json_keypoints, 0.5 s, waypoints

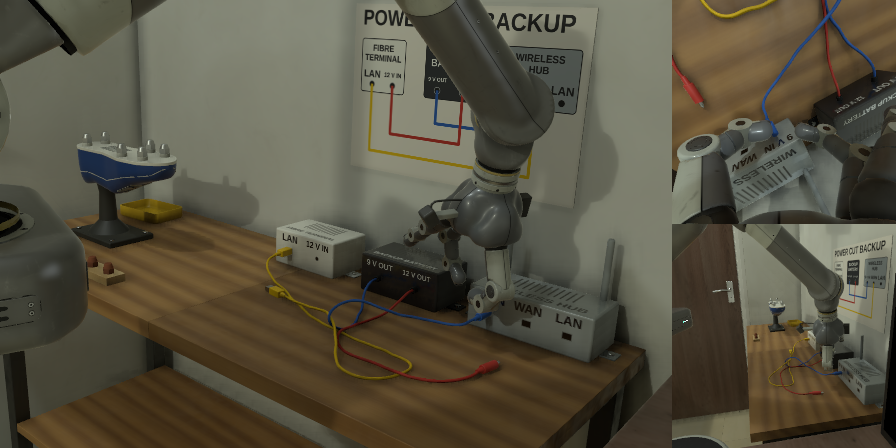R 710 58 67, 7 27 -96, 15 95 28, 27, tips 0 -26 158, 30 125 157, 0 24 160, -30 125 157. Base. Camera 32 -680 437, 51 82 -27, 86 -52 3
{"arm": {"points": [701.5, 25.2, 182.1, 706.7, 35.5, 60.4, 713.4, 79.8, 73.4], "thumb": [0.0, -26.3, 157.9], "index": [30.3, 124.7, 156.7], "middle": [0.0, 23.6, 160.0], "ring": [-30.3, 124.9, 156.8]}, "base": [0.0, 0.0, 0.000]}

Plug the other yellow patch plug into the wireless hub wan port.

{"arm": {"points": [638.9, 95.6, 187.9, 646.1, 94.9, 65.9, 676.2, 129.0, 76.4], "thumb": [0.0, -26.7, 157.8], "index": [30.3, 124.9, 156.0], "middle": [0.0, 23.9, 160.4], "ring": [-30.3, 124.9, 157.0]}, "base": [0.2, 0.0, 0.000]}
